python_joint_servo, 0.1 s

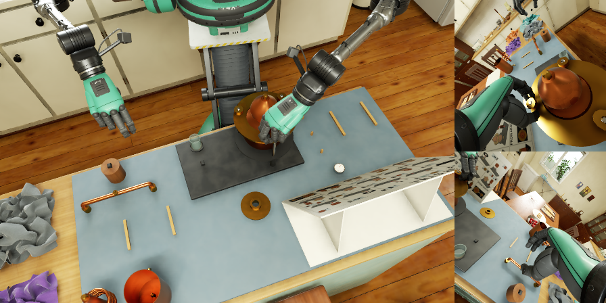R joints 127 86 -111 118 89 -55 13, 477 -297 254, 14 5 -99, 92 37 14, 37, tips 15 21 124, 24 73 125, 6 72 125, -10 40 66, -21 39 59. L joints 100 46 -94 95 109 -56 -24, 512 82 189, 0 1 -100, -37 93 0, 30, tips 15 -24 124, 23 -69 125, 6 -69 125, -10 -40 66, -21 -39 59. Torso joints 313. Base. Camera 999 -45 929, -52 -1 -85, 9 99 -7
right.servo_j([2.209, 1.501, -1.935, 2.066, 1.546, -0.964, 0.219])
right.gripper.move(0.037)
right.move_thumb(0.015, 0.021, 0.124)
right.move_index(0.024, 0.073, 0.125)
right.move_middle(0.006, 0.072, 0.125)
right.move_ring(-0.010, 0.040, 0.066)
right.move_little(-0.021, 0.039, 0.059)
left.servo_j([1.752, 0.801, -1.644, 1.659, 1.894, -0.976, -0.415])
left.gripper.move(0.030)
left.move_thumb(0.015, -0.024, 0.124)
left.move_index(0.023, -0.069, 0.125)
left.move_middle(0.006, -0.069, 0.125)
left.move_ring(-0.010, -0.040, 0.066)
left.move_little(-0.021, -0.039, 0.059)
torso.move(0.313)
base.move(0.000, 0.000, 0.000)

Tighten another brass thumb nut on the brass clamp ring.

right.servo_j([2.205, 1.499, -1.939, 2.065, 1.542, -0.958, 0.220])
right.move_index(0.023, 0.072, 0.126)
right.move_middle(0.007, 0.072, 0.125)
right.move_little(-0.021, 0.040, 0.059)
left.servo_j([1.853, 0.836, -1.764, 1.810, 1.609, -0.869, 0.167])
left.move_thumb(0.015, -0.024, 0.125)
left.move_index(0.024, -0.070, 0.125)
left.move_ring(-0.010, -0.040, 0.065)
torso.move(0.315)
